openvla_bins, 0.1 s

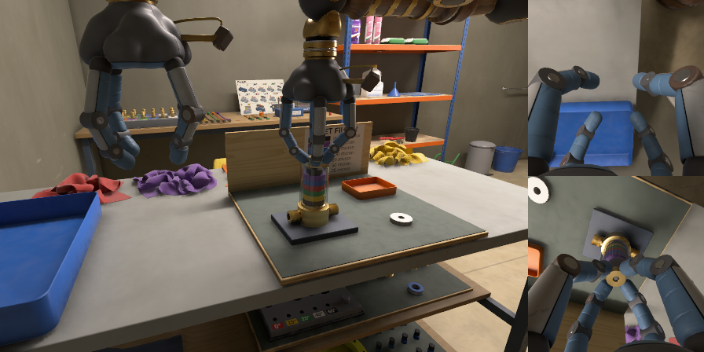R 102 -41 606, 1 94 33, -99 -2 10, 23, tips 0 -21 178, 21 0 177, 0 21 177, -21 0 177. L -157 -39 429, 2 95 32, 88 14 -46, 70, tips 0 45 178, 44 0 179, 0 -45 179, -45 0 179. Camera 331, -2 -95 -33

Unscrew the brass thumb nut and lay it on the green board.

128 128 128 127 93 115 10 128 128 128 128 128 128 128 128 128 128 128 128 128 128 128 128 128 128 91 128 128 128 128 128 128 128 128 128 128 128 128
